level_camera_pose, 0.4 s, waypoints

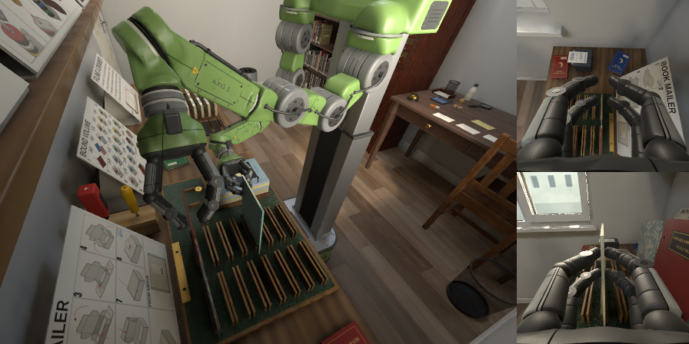R -21 513 511, 40 0 -92, -92 0 -40, 2, tips 19 -9 147, 18 9 147, -18 9 147, -18 -9 147. L -84 281 216, 26 74 -62, -92 0 -40, 14, tips 18 15 147, 18 -15 147, -18 -15 146, -18 15 147. Base. Camera 695, 3 66 75, 100 -5 0
R495628378540500408408500460002t500500500i500500500m500500500r500500500 L479570304526574438408500460014t500500500i500500500m500500500r500500500 B500500500

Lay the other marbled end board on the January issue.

R495628378540500408408500460000t500526484i500465476m500465476r500534477
